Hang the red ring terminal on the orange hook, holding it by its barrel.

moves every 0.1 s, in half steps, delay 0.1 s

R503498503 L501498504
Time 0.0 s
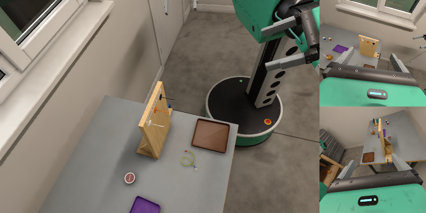C557 R505632451492545411402514516110e491667568 L553597352412545516518501598110e637656324

L500502503
L496510504499498496500
L487528507498496490500
L478548512498494484460
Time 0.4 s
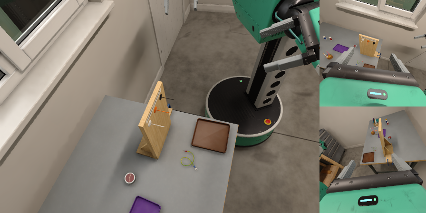C557 R505632451492545411402514516110e491667568 L551600352414548514517501599110e637656324

L466570515497492480460
L458588518495490479460
L452600518495492482460
L448608519497492483460
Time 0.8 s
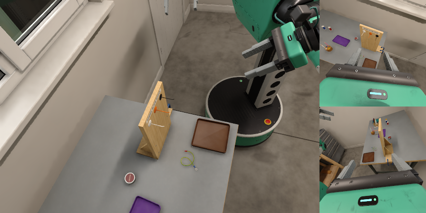C557 R505632451492545411402514516110e491667568 L542619355421561508511502599047e638657324

L449610518497492486479e514506505
L452610518497494489500e517504505
L454612519497496492500e516504504
L455612518497496494500e514502503
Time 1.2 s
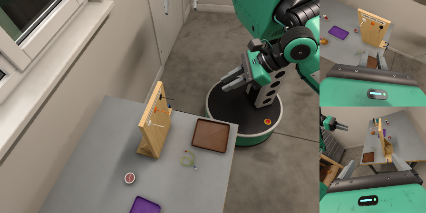C557 R505632451492545411402514516110e491667568 L531643358427568503506503600026e641659326

L458614515e513502504
R500498503 L462614511499498499500
L466618509499500499500
L472618506
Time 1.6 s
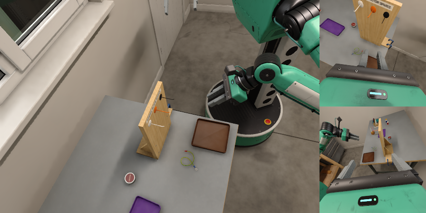C557 R505632451492545411402514516110e491667568 L522669360428570501505504600026e643659326

L479620502500502503500e507516510
L486620497501504504500e513528515
L494618494503506503500e517538519
L504614490503508503500e524542524
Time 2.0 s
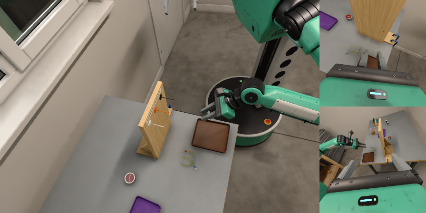C557 R505632451492545411402514516110e491667568 L518695359427568504508503600026e647665329

L512600487503508503500e527534524
L517578486503506503500e526520519
L515554490501504501500
L511532494501504501500
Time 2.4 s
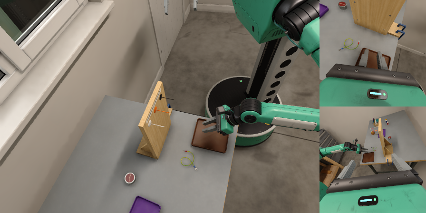C557 R505632451492545411402514516110e491667568 L521713356426567509512501599026e652670334

L507514498
hold
hold
L501496501
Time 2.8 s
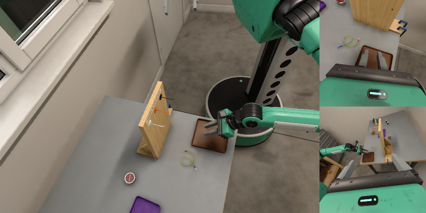C557 R505632451492545411402514516110e491667568 L521715356426567510513500599026e653670334

hold
hold
L503494503
hold
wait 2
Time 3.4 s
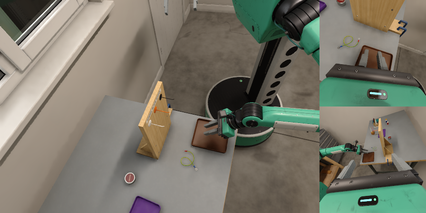C557 R505632451492545411402514516110e491667568 L521714356426567510513500599026e653670334

L493502499
L483510492
L467520482
L454530473
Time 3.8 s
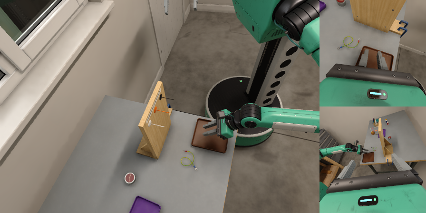C557 R505632451492545411402514516110e491667568 L519716354426567510513500599026e649671333

L440538467500502500500
L433544463
L436540463500502500500
L447534471
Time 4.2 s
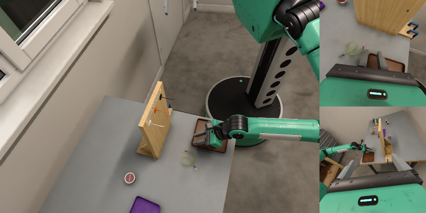C557 R505632451492545411402514516110e491667568 L505725346426567510514500599026e637679332

L463522481
L477514489
hold
L500500500
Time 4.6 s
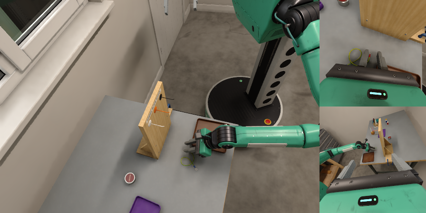C557 R505632451492545411402514516110e491667568 L498730342426567511515500599026e631683333

hold
hold
L500502500500500500488
L500508500
L499514499
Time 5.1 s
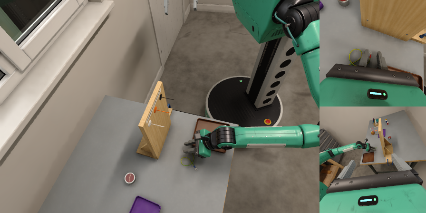C557 R505632451492545411402514516110e491667568 L498731342426567511515500599014e631684334

L497518497500502500500
L499518499
L500516500
L501512501
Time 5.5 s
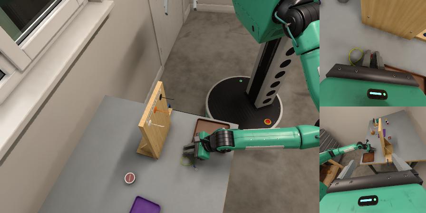C557 R505632451492545411402514516110e491667568 L497735341427567512515500599014e630686335

L501504501
L501506501499500499500
hold
hold
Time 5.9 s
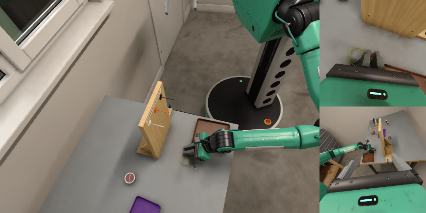C557 R505632451492545411402514516110e491667568 L497735341426567511515500599014e630686335

L501502501
L501498501
hold
L501498501500500500486
hold
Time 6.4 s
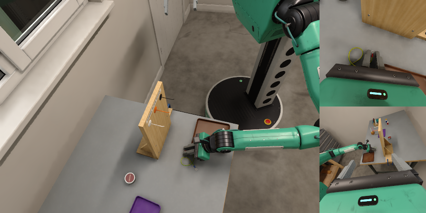C557 R505632451492545411402514516110e491667568 L497735341427567512515500599005e630686335

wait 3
L503496503
L503492503
L501474501
L501454501500500503500
